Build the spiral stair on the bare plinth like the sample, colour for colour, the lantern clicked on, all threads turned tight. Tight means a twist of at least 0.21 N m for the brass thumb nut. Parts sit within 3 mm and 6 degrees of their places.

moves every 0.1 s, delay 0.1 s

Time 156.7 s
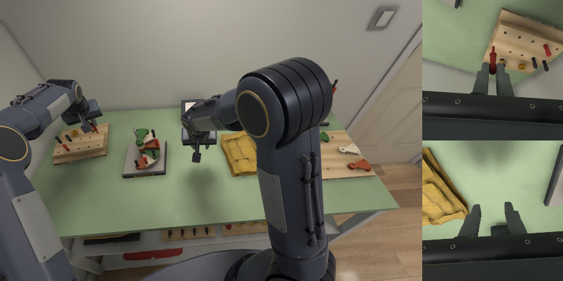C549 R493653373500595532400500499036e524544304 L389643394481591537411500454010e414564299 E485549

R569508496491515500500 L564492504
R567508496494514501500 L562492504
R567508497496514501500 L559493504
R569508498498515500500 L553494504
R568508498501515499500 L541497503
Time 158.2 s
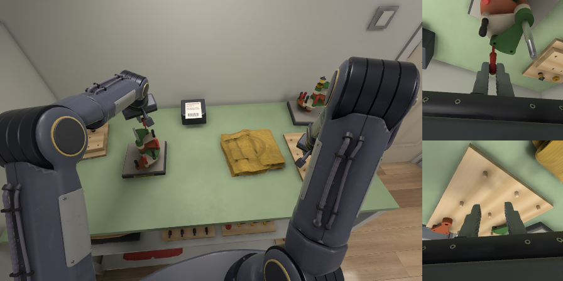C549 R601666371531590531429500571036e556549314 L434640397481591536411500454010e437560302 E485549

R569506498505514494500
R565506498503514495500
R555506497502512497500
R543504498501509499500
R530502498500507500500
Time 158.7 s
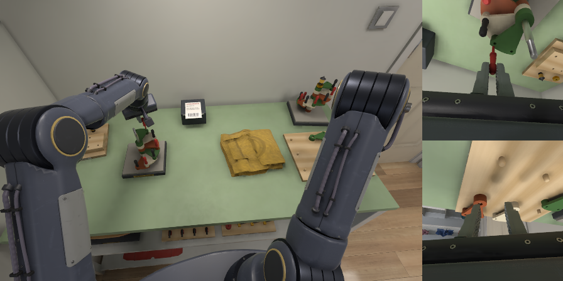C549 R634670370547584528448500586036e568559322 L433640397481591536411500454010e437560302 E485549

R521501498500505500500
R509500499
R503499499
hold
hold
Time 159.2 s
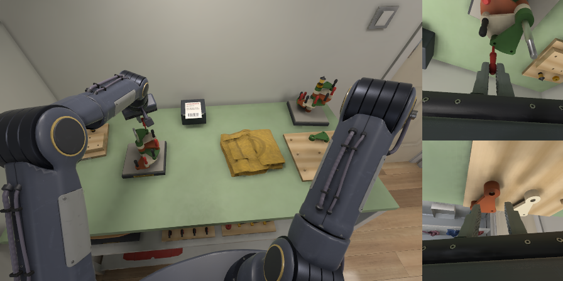C549 R644671370548584525455500589036e573563324 L433640397481591536411500454010e437560302 E485549

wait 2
R498499498 L499500498
R497499498 L498500498
hold
R499498499 L498499499
hold
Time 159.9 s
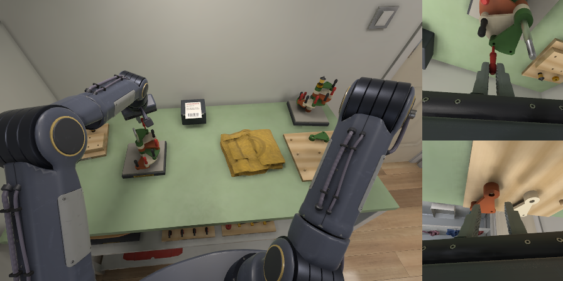C549 R643671369548584525454500589036e573563324 L433641397481591536411500454010e437560302 E485549

hold
L500500499499500501500
L500500500498500503500
L500501500497500503500
L500502500498500502500
L500503499
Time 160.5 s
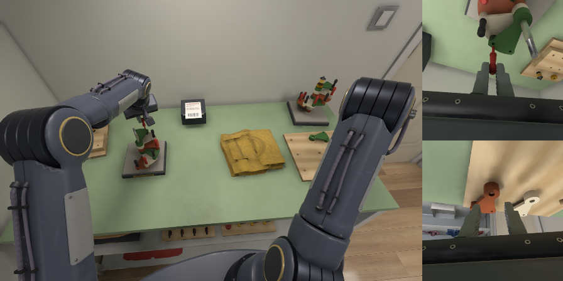C549 R643671369548584525455500589036e573563324 L433641398478592533412496454010e438561304 E485549

L500504498
L499505498
L499505499
L499505499
L499506498
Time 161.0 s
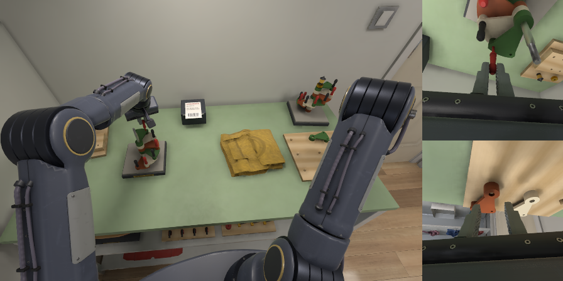C549 R644671369548584525455500589036e573563324 L433644398478592533412495454010e438562304 E485549

L499506498
L499505499
L499505499
L499504499
L499504498
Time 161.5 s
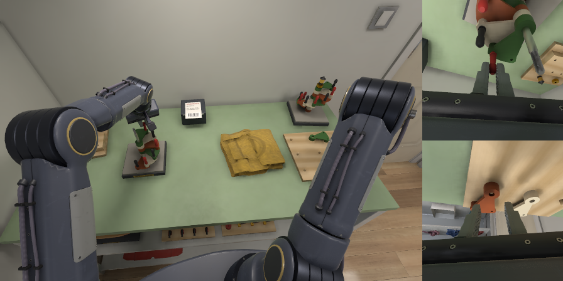C549 R643671369548584525455500589036e573563324 L433647398478592533412495454010e439563305 E485549

L499503498
hold
hold
R500503499 L499500498500500500516
R500507499
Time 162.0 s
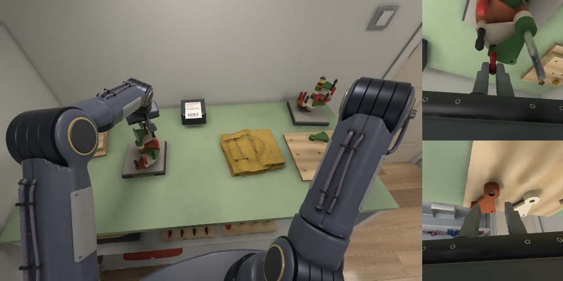C549 R644671369548584525455500589036e573563324 L433648398478592534412496454010e439564305 E485549

R500514500
R499518500
R499517499
R499511498500500500481
R499505499
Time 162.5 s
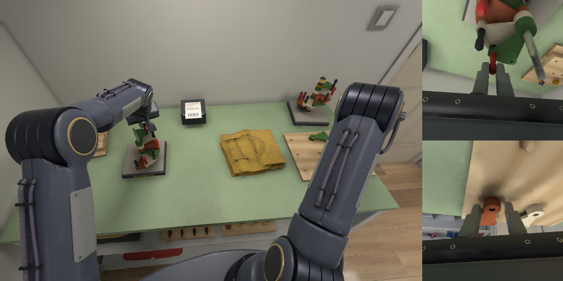C549 R644679369549584524455500589036e574568327 L433648397478591534412496454014e438563305 E485549

R499501499
hold
hold
L500499499
L500498499
L501494497
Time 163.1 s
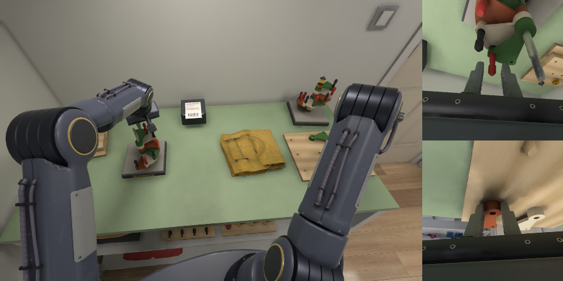C549 R644680369548584524455500589025e574569328 L433648397478592534412496454026e439564305 E485549

R499498499500500500490 L501489495501500499500
R499493499 L496482493502500498500
R499486499 L486480493503500497500
R497476499 L466487496503500498500
R492467500501498499500 L447498501504500500500e470503496
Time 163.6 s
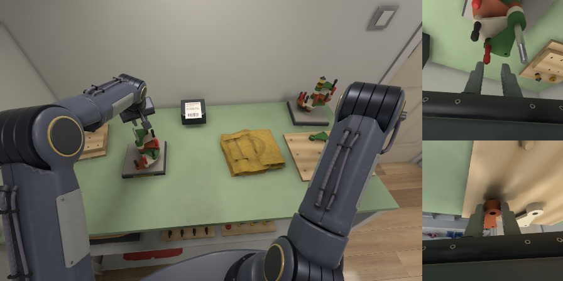C549 R643676369548584524455500589025e574567327 L430641395480591536411499454026e436559301 E485549

R474466502500492500500 L435505504504500502500
R455470503500486500500 L434505504504500502500
R444471503499483501500 L434505504504500502500
R439472504498482503500 L434505503504500502500
R438471504496482504500 L434506504504500502500
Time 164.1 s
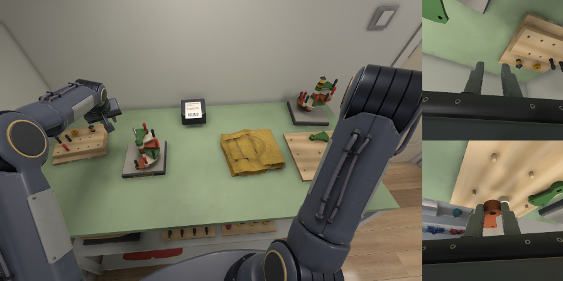C549 R625660371542584533438500578025e565553316 L397643398478588542411500454026e421562300 E485549

R438472503495482505500 L434506504505500502500
R438474502494482506500 L435509504505500502500
R437476502492482506500 L437513503504500502500
R436480502490481506500 L441520504504500503500
R434484502490480506500 L445526504504499502500
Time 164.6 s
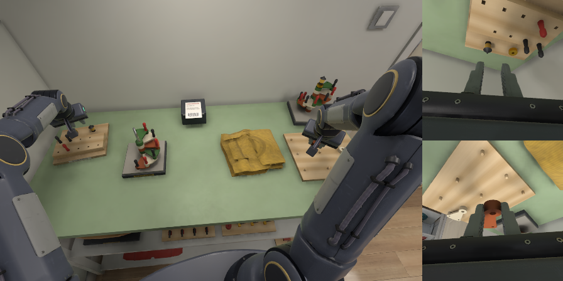C549 R592647373523591534416501554025e561541299 L364649400475584548411500454026e405574301 E485549

R433489501490480506500 L454526503503500502500
R432492501489480505500 L463522501503500502500
R432494501490480503500 L475516501
R435495501492480502500 L486509500
R434494502494480502500 L494503500
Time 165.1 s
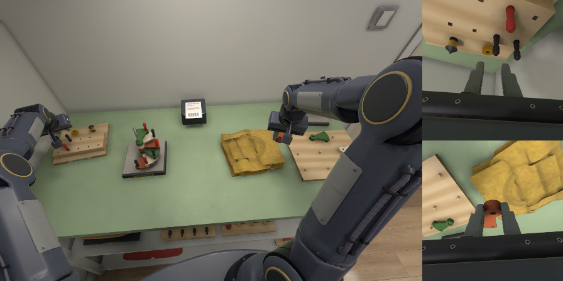C549 R558642374506597522402501521025e559540296 L344660402473581552411500454026e395591303 E485549

R434494502496480501500
R435494503499480501500 L501499499
R435494503502480501500
R435494503505480501500
R435493504507480502500
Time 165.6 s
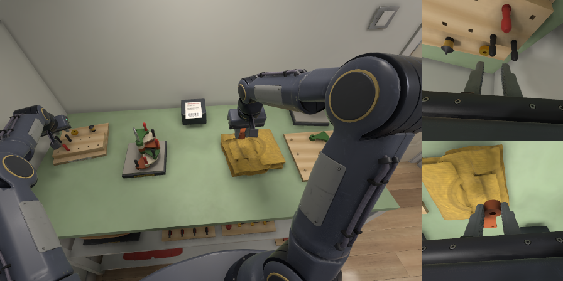C549 R523640376497598519401500485025e550541302 L343661402473581552412500453026e394593304 E485549

R434492505508480503500
R434493505509480504500
R433493505511480505500
R433492505511480506500
R431492504511480507500
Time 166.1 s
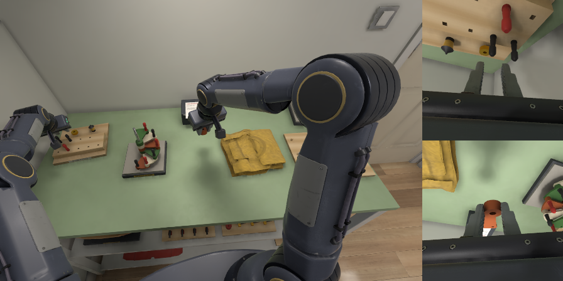C549 R489636379483593531413500451025e541542305 L343661402473581552412500453026e394593304 E485549

R433492504509480508500
R432492503508480508500
R435492503506480507500
R435493502505480505500
R440493502503482504500
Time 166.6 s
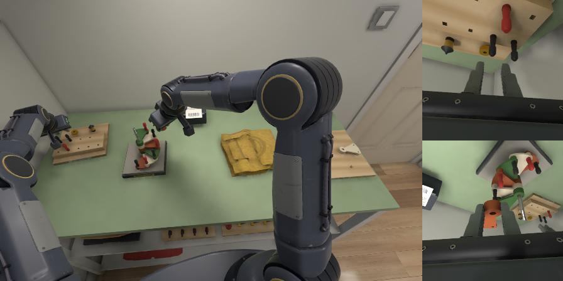C549 R453632381460586533436500423025e531548313 L343661402473581552412500453026e394593304 E485549

R448494501501484502500
R459495500500487501500
R473497500500492501500
R483498500501495501500
R492498499501497501500
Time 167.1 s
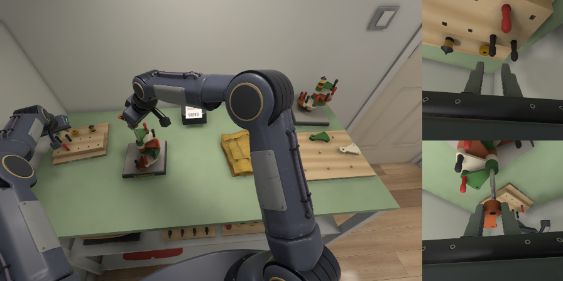C549 R431631382452584524455500411025e521557322 L343661402473581552412500453026e395593304 E485549

hold
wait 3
R502499500
R503499500 L503498500
hold
R503499499
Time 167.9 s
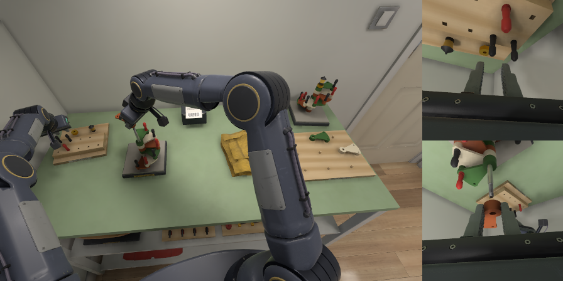C549 R430630382451584524457500410025e520558323 L343661402473581552412500453026e395593304 E485549

hold
hold
R502503500500501500500
R502507499500502499500
R501512499
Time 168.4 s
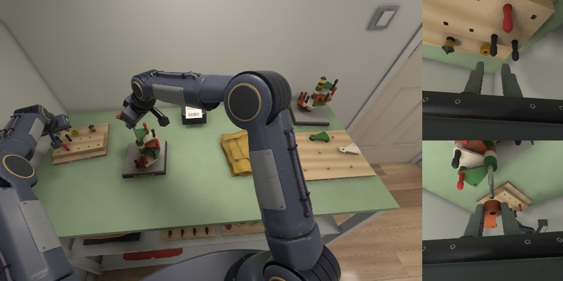C549 R430631382451584524456500410025e520558323 L344661402473581552412500453026e395593304 E485549

R501515499
R501518499
R502517499
R501518499
R501520499
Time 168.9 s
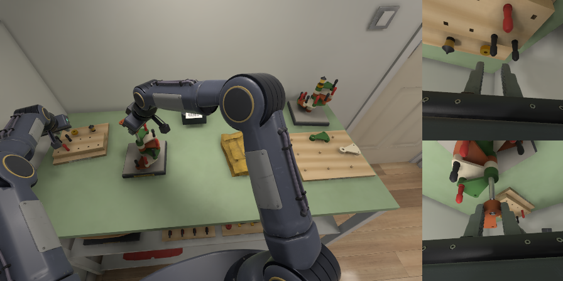C549 R430639382452584525455501411025e518560324 L344661402473581552412500453026e395593304 E485549

R501523499
R501525500
R501523500
R501513500
R501505500
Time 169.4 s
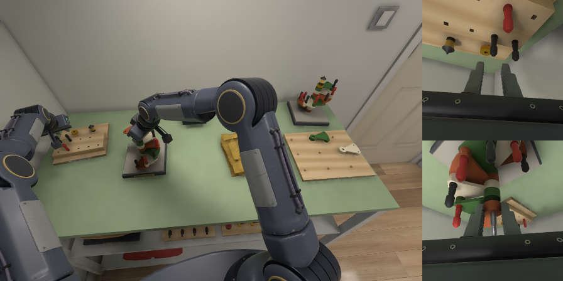C549 R430650382452584524455500411025e516564327 L344661402473581552412500453026e395593304 E485549

hold
hold
hold
R501499500500500500511 L502502499
L502507499
L501513499
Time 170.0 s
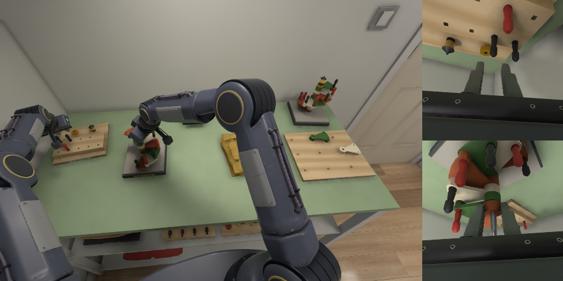C549 R430652382452584524455500410025e516565328 L344662402473581552411500453026e395593304 E485549

L501516499
L501514499
L501510498500500500481
R501499498
L501500499
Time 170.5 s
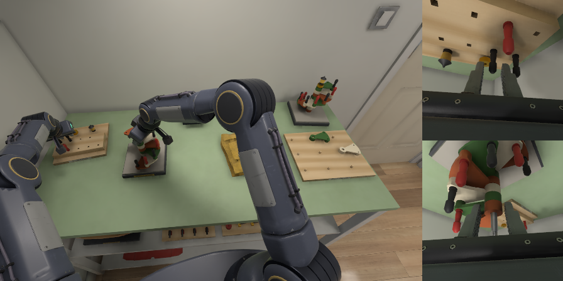C549 R430652382452584524455500411036e516565328 L344669402473581552412500453026e394597305 E485549

hold
hold
hold
R502498499
R504494498
R507489496 L502498499501500500490
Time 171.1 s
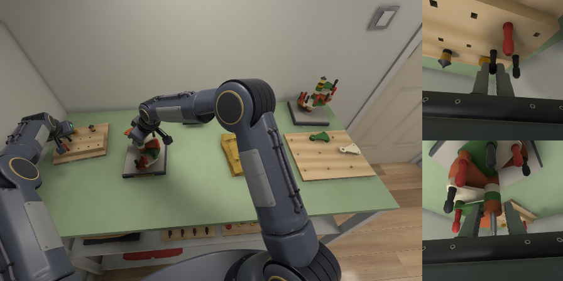C549 R430652382452584524455500411036e516565327 L344669402473581552412500453011e394597305 E485549

R514478493 L502494499
R522472492500502500500 L501487498
R540478495499508500500 L501477499
R555492499498514498500 L504470499
R566503503497519496500 L517466499500501500500
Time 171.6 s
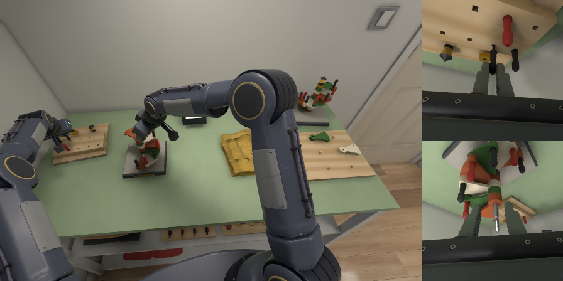C549 R440642379453584526452500413036e524556322 L344665402473581552412500453010e394594304 E485549

R568508504496520494500 L533468497499503500500
R570510503494520493500 L547473496499504501500
R571510504492521492500 L558478496500505500500
R572511503491522492500 L564481496500506500500
R571511502491521493500 L564482495500506500500
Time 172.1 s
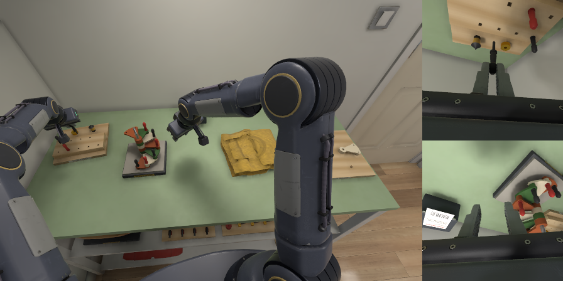C549 R474646381472591532424500435036e533548314 L361650401475581554409500458010e401576300 E485549

R570511502490521494500 L563482495500506500500e523472492
R569510502490521495500 L563482495500506500500
R568510502491521496500 L563483495500506500500
R569509502493521497500 L563482495500506500500
R567509502495521498500 L560482496500506500500
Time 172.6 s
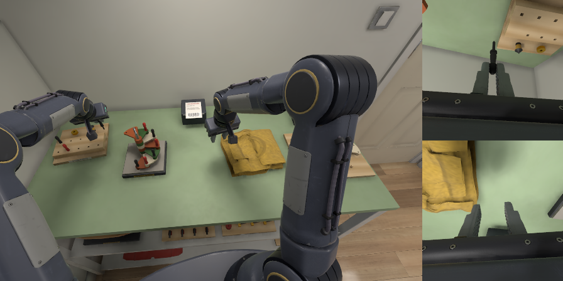C549 R510652383492597522405499468036e542547313 L394641399481580556405500468010e415560295 E485549

R567509502496521499500 L558483496499506499500
R567509503498521499500 L552486496499505500500
R566509504501521499500 L540490496500504500500
R566509504503521499500 L525499497
R568509504505521499500 L512506498
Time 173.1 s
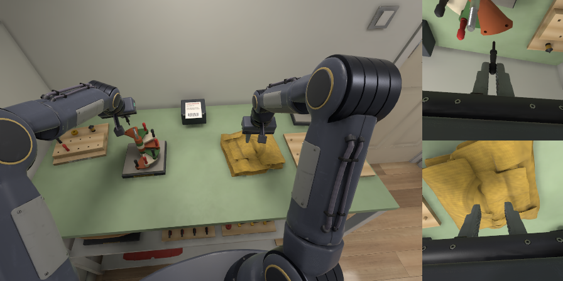C549 R544657384501598518400500505036e550548314 L421634397486581557403499477010e426553292 E485549

R567509505506521499500
R566508505507520498500 L500502499
R567508504508521497500
R568508504508521496500
R568508504507521495500
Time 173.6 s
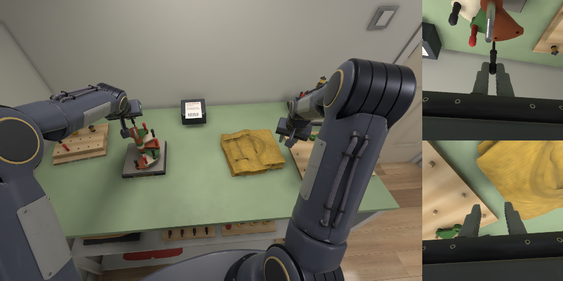C549 R579662387511596526409500541036e558551317 L424636397487581557403500478010e428553293 E485549

R568508504506521495500
R566508503505520496500
R566508502504520497500
R566508502502521497500
R560507502501519498500
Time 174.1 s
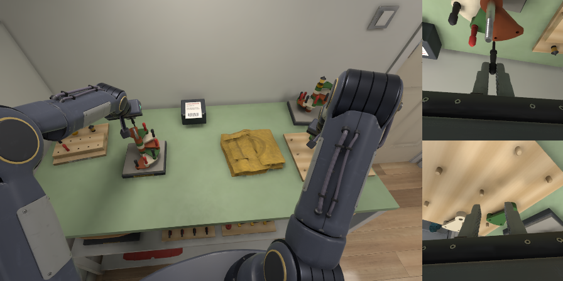C549 R615667389529592528431500572036e566560324 L424636397487581557403500478010e428553293 E485549

R552507501501516499500
R541505500500513500500
R528503500500509500500
R519501500500506500500
R510500499500504500500
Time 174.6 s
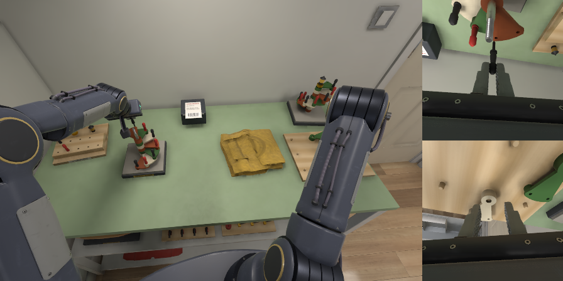C549 R640670390536591519452500588036e573573332 L424636397487581557403500478010e428553293 E485549

hold
hold
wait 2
L499499499
R498498498 L498499499
R497498498 L497500498
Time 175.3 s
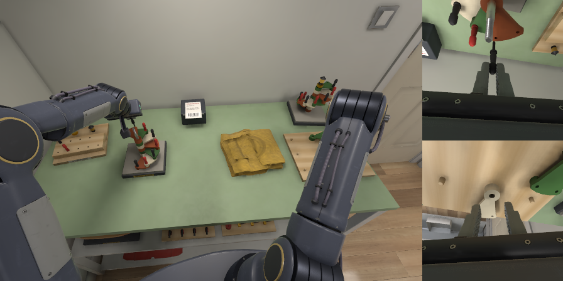C549 R642671390536591518455501589036e574575332 L424636397487581557403500478010e428553293 E485549

L498500498
hold
hold
L499499500499500500500
L498501500497500499500
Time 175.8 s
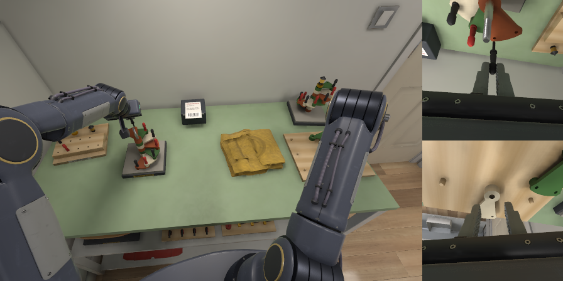C549 R642671390536591518455501589036e574574332 L423636397487581557403500478010e427553293 E485549

L498502500497500499500
L499503500
L499503499
L499504499
L499505498
